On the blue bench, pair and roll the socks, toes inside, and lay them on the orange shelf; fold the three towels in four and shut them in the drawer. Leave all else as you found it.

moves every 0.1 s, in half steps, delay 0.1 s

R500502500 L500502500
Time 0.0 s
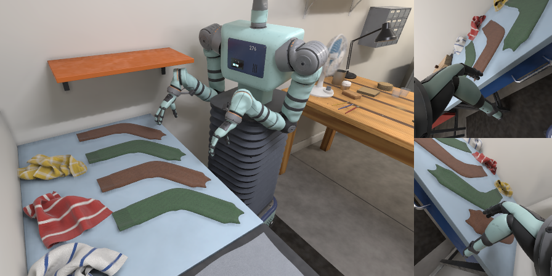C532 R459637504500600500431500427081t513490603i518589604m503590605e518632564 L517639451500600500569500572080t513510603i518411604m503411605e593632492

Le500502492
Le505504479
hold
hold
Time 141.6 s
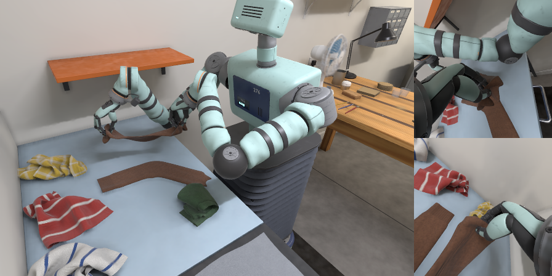C532 R418615436500600500410500457001t513535602i517548604m504549604e466628485 L479615450500600500595500469001t513467603i518452605m504453604e520600376

R515528486502492501500 L518526471498504499500
R515528486500492500500 L518528471500504500500
R516526484500490500500 L518528471500506500500
R514526483500490500500 L517528473
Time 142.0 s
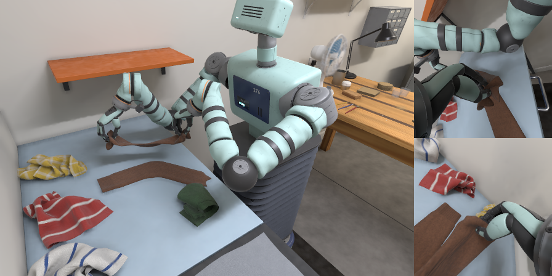C532 R421621432500600500413500451001t513535602i517548604m504549604e467630488 L483621443500600500594500466001t513467603i518452605m504453604e527606370

R510528485 L512528476500502500500e532532486
R508528486500496500500 L507528480500502500500
R506528485500496500500 L507528483498502499500
R505528486498496499500 L507528483498502499500
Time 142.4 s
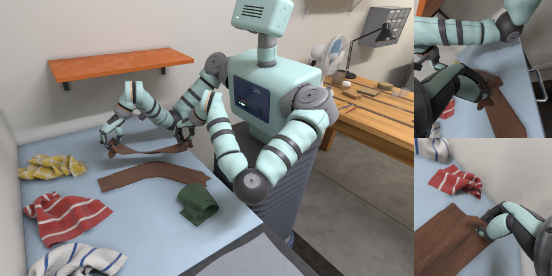C532 R423627428500600501415501448001t513535602i517548604m504549604e467632490 L485626438500600500593500464001t513467603i518452605m504453604e533612367

R506528487498496499500 L506528482500502500500
R508528486500496500500 L507528483
R506526485500496500500 L507528483500502500500
R505526486500496500500 L506528482
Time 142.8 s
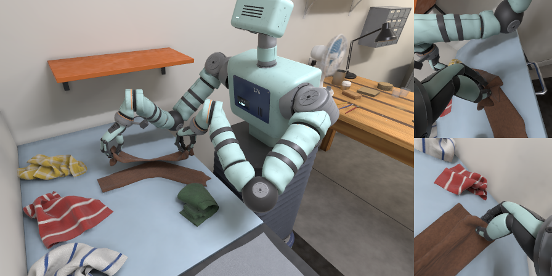C532 R424633425501600501417501445001t513535602i517548604m504549604e468633492 L486633434500600500593500463001t514467603i518452605m504453604e540617365

R505528486 L506528482500502500500
R505528486500498500500 L507528483
R505524489 L505526486
R504522491499498502500 L504524488
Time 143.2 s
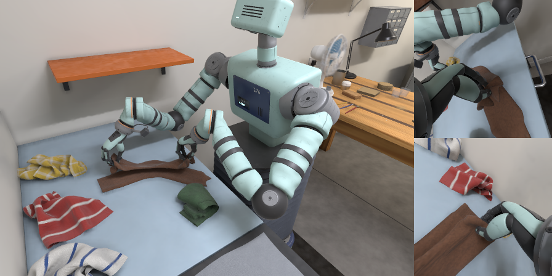C532 R425639422501600501417501444001t513535602i517548604m504549604e469634493 L487638430501600500592500462001t514467603i518452605m504453604e546621363

R503524490 L503524490
R504524491 L503522490e519518501
R504522491 L503522490
R503522490498500499500 L503522490
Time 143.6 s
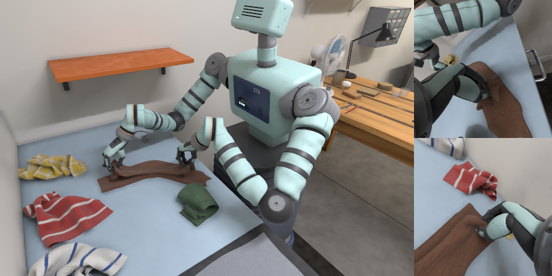C532 R425644420500600501418500443001t513535602i517548604m504549604e469635493 L487643428501600500592500462001t514467603i518452605m504453604e550624363

R503522490 L503524490
R503520492 L503522492
R502512497 L503514495
hold
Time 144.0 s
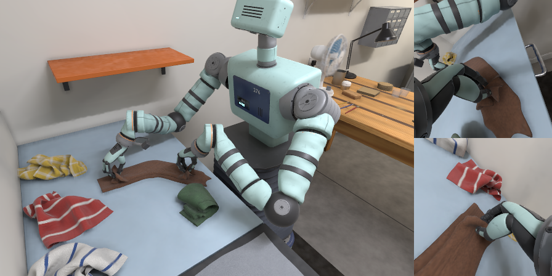C532 R425648418501600500418501443001t513535602i517548604m504549604e470635493 L487647426501600500592500462001t514467603i518452605m504453604e554626363

hold
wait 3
R503498500
hold
hold
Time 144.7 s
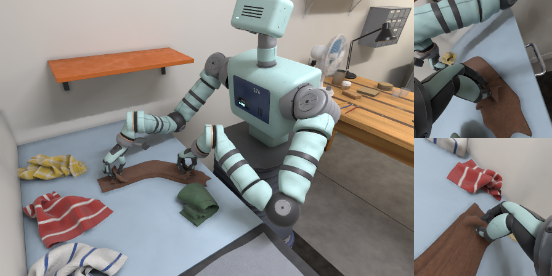C532 R425647417501600500418500443001t513535602i517548604m504549604e470635493 L487647426501600500592500462001t514467603i518452605m504453604e554626363

R502502501
R502506501501500498500 L500506500500500503500
R501512498502500497500 L501512498502500504500
R502514497502500497500 L503516500502500504500
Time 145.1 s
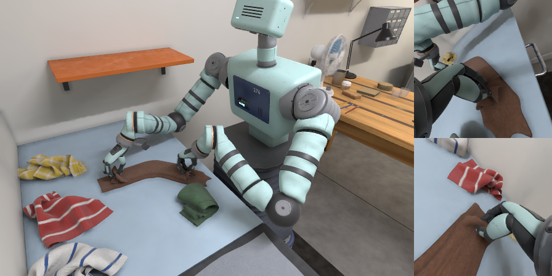C532 R425649417502600501418503443001t513535602i517548604m504549604e470635493 L487649426499600501592502462001t514467603i518452605m504453604e555627363

R502514497502500497500 L503514500502500504500
R500508497 L504508498500500503500t500492497
R497504498 L506504499i499506498
R497502498t500503499i500496499 L506502499t500495499i499504499m500501500
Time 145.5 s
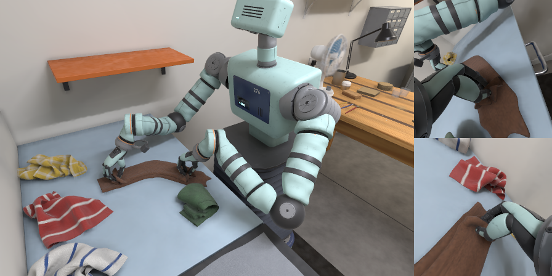C532 R425650416503600502418504443001t513535602i517548604m504549604e470635492 L488650425497600502592503462001t513467603i518452605m504453604e558628363

R497502498t500495502i501502501m500503501 L507502497t500502501i500499500m500497501
R495502497t499490502i501506501m500506501 L507502497t499508501i500494500m500493501
R495502497t499490502i501506501m500505501 L508502499t499507501i500496500m500496500
R496502499t499487501i500510501m500508501 L508502499t500512500i500491500m500492500
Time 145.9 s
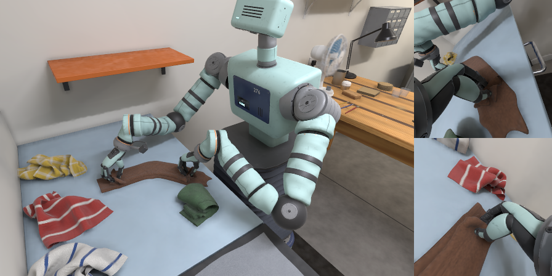C532 R424650416503600502418504443013t513527604i518552605m504553604e469634491 L489650425497600502592503462012t512473604i517447605m504448605e559628362

R497502498t500491501i500507501m500505501 L506502499t500505500i500497500m500497500
R497502498t500488500i500511501m499510501 L506502499t500508500i500492500m500493500
R497502498t500493500i500507500m499506500 L507502497t500503500i500497500m500497500
R495504497t500489499i500512500m499511500 L507502497t500507500i500494500m500493500
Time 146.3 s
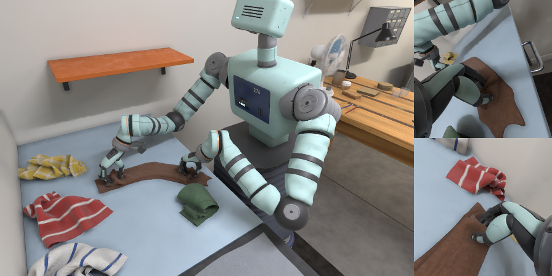C532 R423650415503600502418504443031t512516604i518560605m503560605e469633491 L490650424497600502592503462025t512479604i518441605m504442605e560628362

R495504497t500498500i500508500m500507500 L507502500t500503500i500498500m500498500
R496502499t500497500i500512499m500511500 L507502500t500507500i500493500m500493500
R496504499i500510499m500509500 L507502497t500503500i500496500m500498500
R495504497t500497500i501511499m500510500 L507502497t500507500i500491500m500492500
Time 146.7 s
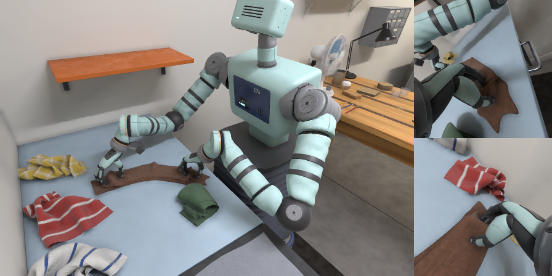C532 R422650414503600502418504443045t512513604i517570604m503569604e468632490 L492650424497600502592503462037t512485604i518435605m503436605e561628361

R495502497t500496500m500508500 L506502499t500503500i500498500m500496500
R497502498t500495500i501507500m500509500 L506502499t500508500i500495500m500490500
R497500498t500496500 L506500499m500492500
R498490499i500503501m500504501 L506488499i500497500m500493500
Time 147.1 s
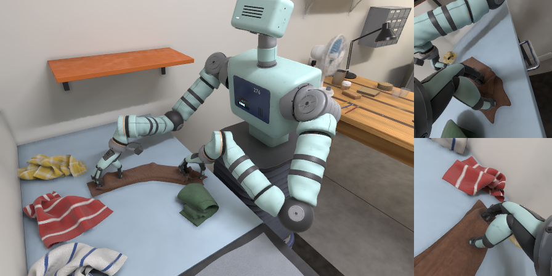C532 R421650413503600502418504443057t512508604i518578604m503578604e467632489 L493650423497600502592503462051t512492604i518429605m503427605e563628361

R498480499i500500501m500501501 L504478501i500498500m500499500
R498474499t500502500i499497501m500501501e490486493 L503472500i500499500m500502500
R499472504t501508500i499492501m500497500e490486497 L503474500m500503500
R496474527t500499500i500497500m500498500 L504480501i500501500
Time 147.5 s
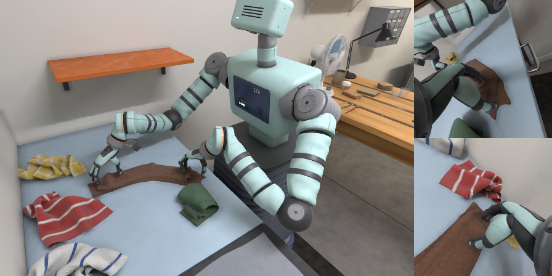C532 R420645413503600502418504443056t513509604i518576605m503579605e466629488 L493644423497600502592503462054t512494604i518427605m503426605e560625359

R491480547i500496500m500495500 L504488501
R489482556m500495500 L504490501m500501500
R488482558t500499500i500499500m500499500 L503490500
R488484558t500499500i500499500m500497500 L503490500
